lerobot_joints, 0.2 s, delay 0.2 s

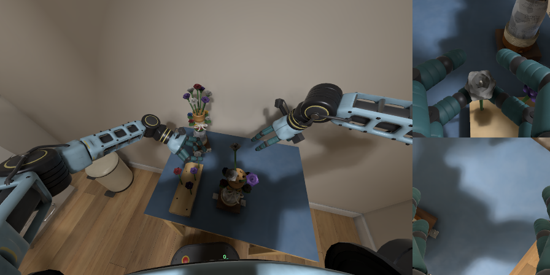R joints 119 74 -124 125 -98 66 -53, 453 -270 221, 30 8 -95, 26 -97 0, 112, tips 18 -65 131, 19 65 131, -19 64 131, -19 -65 131. L joints 66 30 -90 71 140 -64 -7, 457 -4 135, -34 -81 -48, -93 38 1, 27, tips 19 21 131, 19 -22 131, -19 -9 128, -19 9 128. Torso joints 756. Base. Camera 130 -7 650, 63 -5 -78, -7 -100 0
{"right_j1.pos": 119.3, "right_j2.pos": 73.9, "right_j3.pos": -124.0, "right_j4.pos": 125.1, "right_j5.pos": -97.7, "right_j6.pos": 66.3, "right_j7.pos": -53.4, "right_grip.pos": 100, "right_thumb_x.pos": 18.1, "right_thumb_y.pos": -64.6, "right_thumb_z.pos": 131.4, "right_index_x.pos": 18.6, "right_index_y.pos": 64.6, "right_index_z.pos": 131.3, "right_middle_x.pos": -18.6, "right_middle_y.pos": 64.5, "right_middle_z.pos": 131.2, "right_ring_x.pos": -18.6, "right_ring_y.pos": -64.9, "right_ring_z.pos": 131.0, "left_j1.pos": 66.0, "left_j2.pos": 30.4, "left_j3.pos": -89.7, "left_j4.pos": 70.6, "left_j5.pos": 140.2, "left_j6.pos": -64.1, "left_j7.pos": -6.6, "left_grip.pos": 24, "left_thumb_x.pos": 18.8, "left_thumb_y.pos": 21.4, "left_thumb_z.pos": 131.2, "left_index_x.pos": 18.6, "left_index_y.pos": -21.6, "left_index_z.pos": 131.0, "left_middle_x.pos": -18.6, "left_middle_y.pos": -8.8, "left_middle_z.pos": 127.6, "left_ring_x.pos": -18.6, "left_ring_y.pos": 8.6, "left_ring_z.pos": 127.9, "t1.pos": 756.0, "forward.pos": 0.0, "left.pos": 0.0, "turn_left.pos": 0.0}

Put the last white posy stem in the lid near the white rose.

{"right_j1.pos": 119.4, "right_j2.pos": 73.9, "right_j3.pos": -123.9, "right_j4.pos": 125.2, "right_j5.pos": -97.6, "right_j6.pos": 66.4, "right_j7.pos": -53.5, "right_grip.pos": 100, "right_thumb_x.pos": 18.2, "right_thumb_y.pos": -64.6, "right_thumb_z.pos": 131.5, "right_index_x.pos": 18.6, "right_index_y.pos": 65.4, "right_index_z.pos": 131.3, "right_middle_x.pos": -18.6, "right_middle_y.pos": 65.2, "right_middle_z.pos": 131.3, "right_ring_x.pos": -18.6, "right_ring_y.pos": -65.1, "right_ring_z.pos": 131.1, "left_j1.pos": 77.2, "left_j2.pos": 33.3, "left_j3.pos": -90.4, "left_j4.pos": 83.6, "left_j5.pos": 140.4, "left_j6.pos": -64.4, "left_j7.pos": 6.5, "left_grip.pos": 24, "left_thumb_x.pos": 18.8, "left_thumb_y.pos": 21.7, "left_thumb_z.pos": 131.2, "left_index_x.pos": 18.6, "left_index_y.pos": -21.2, "left_index_z.pos": 131.1, "left_middle_x.pos": -18.6, "left_middle_y.pos": -4.6, "left_middle_z.pos": 125.9, "left_ring_x.pos": -18.6, "left_ring_y.pos": 4.3, "left_ring_z.pos": 126.1, "t1.pos": 755.2, "forward.pos": -0.1, "left.pos": 0.0, "turn_left.pos": 0.0}
